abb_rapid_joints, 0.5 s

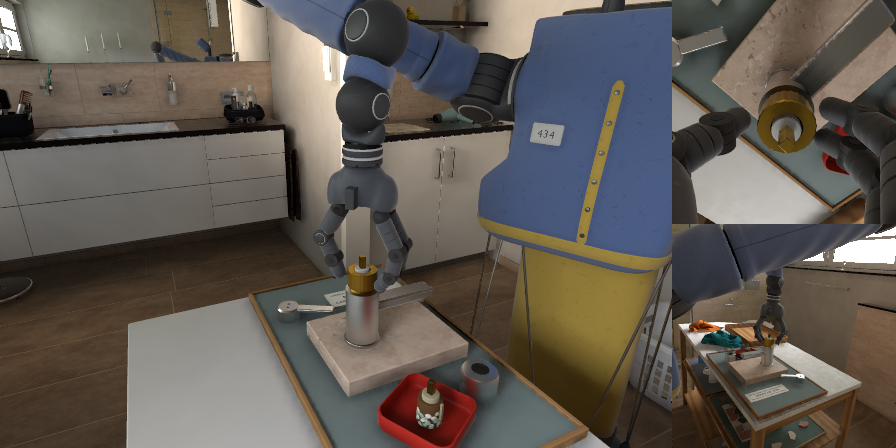R joints 122 36 -117 127 -70 16 68, 606 -155 911, -1 0 -100, -34 94 0, 57, tips 0 -41 177, 15 39 178, -15 39 178. Torso joints 565. Camera 1077 259 1231, -66 -66 -35, -70 71 -1
MoveAbsJ [121.8,36.4,-117.3,126.8,-69.6,15.9,67.5], vmax, fine, tool0;
g_MoveTo 57.4;
Set_thumb [0.0,-40.6,176.8];
Set_index [15.2,39.5,178.2];
Set_middle [-15.2,39.1,178.0];
Set_torso [564.6];

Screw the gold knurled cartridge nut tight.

MoveAbsJ [123.6,35.8,-119.6,126.8,-67.2,16.3,13.3], vmax, fine, tool0;
g_MoveTo 57.7;
Set_index [15.2,39.6,178.2];
Set_middle [-15.2,39.3,178.0];
